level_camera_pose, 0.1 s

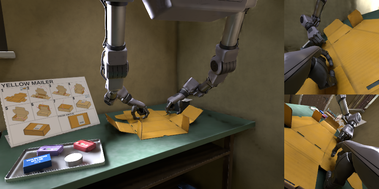R 181 321 1107, -15 99 -3, -95 -15 -28, 29, tips 15 15 109, 23 75 110, 5 44 74, -11 40 66, -27 38 59. L -15 330 1052, 12 99 3, -95 12 -28, 5, tips 16 -33 107, 22 -62 110, 5 -44 74, -11 -40 66, -27 -37 59. Base. Camera 1109, 0 17 99, 100 3 0
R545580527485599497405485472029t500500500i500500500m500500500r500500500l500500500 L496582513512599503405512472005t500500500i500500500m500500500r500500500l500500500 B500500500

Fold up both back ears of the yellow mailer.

R543577526484599495406483472013t501510498l500500499 L495584512511599503405512472020t495514507
